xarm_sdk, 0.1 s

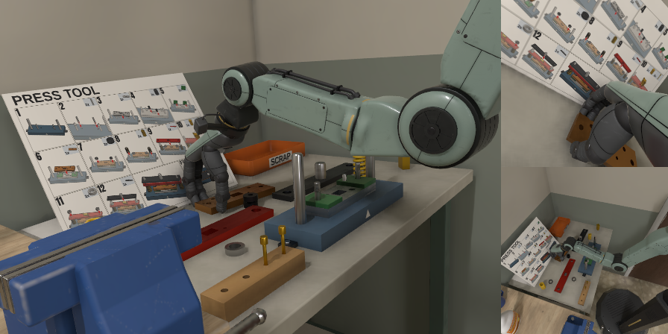R 511 470 19, 0 0 -100, 78 63 0, 52, tips 19 20 148, 31 92 150, 8 92 150, -13 49 77. Base. Camera -389 382 306, 97 0 -24, -2 -100 -8
arm.set_servo_cartesian([510.5, 469.9, 18.5, 180.0, -0.3, 128.8])
arm.set_gripper_position(386)
arm.move_thumb(19.4, 20.5, 148.3)
arm.move_index(30.7, 91.7, 149.8)
arm.move_middle(8.4, 91.9, 149.5)
arm.move_ring(-13.4, 48.7, 76.6)
base.move(0.0, 0.0, 0.0)

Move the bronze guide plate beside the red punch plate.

arm.set_servo_cartesian([511.1, 469.7, 22.4, 179.5, -1.7, 128.8])
arm.set_gripper_position(275)
arm.move_thumb(22.3, 50.6, 141.9)
arm.move_index(29.6, 74.9, 146.9)
arm.move_middle(7.3, 76.0, 145.6)
arm.move_ring(-13.4, 48.7, 74.3)
base.move(-0.1, 0.0, 0.0)
